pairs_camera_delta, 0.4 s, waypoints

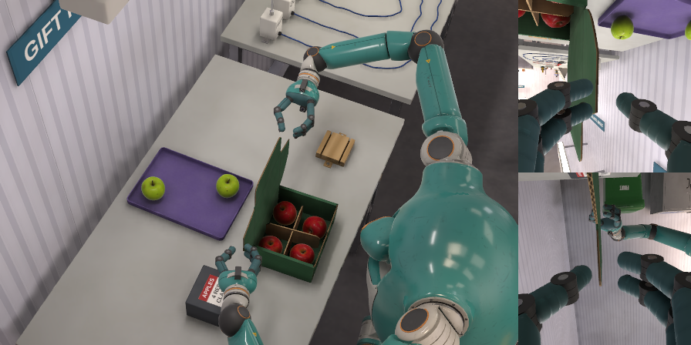R 81 -116 1923, -33 85 -41, 94 28 -17, 22, tips 0 -20 145, 12 19 146, -12 19 147. L -48 196 1792, 2 -55 83, -100 -6 -1, 20, tips 0 19 146, 12 -18 147, -12 -18 146. Base. Camera 1763, 4 -60 -80

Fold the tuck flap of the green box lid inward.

R: position x=-6 y=+4 z=-3 rotation rx=-0.7 ry=+1.1 rz=+0.8 grip=+1 thumb thumb_x=+0 thumb_y=+0 thumb_z=+0 index index_x=+0 index_y=+0 index_z=+0 middle middle_x=+0 middle_y=-1 middle_z=+0 | L: position x=-2 y=+3 z=-2 grip=+1 thumb thumb_x=+0 thumb_y=+0 thumb_z=+0 index index_x=+0 index_y=+0 index_z=+0 middle middle_x=+0 middle_y=+0 middle_z=+0 | base forward=-2 left=-2 turn_left=-0.1
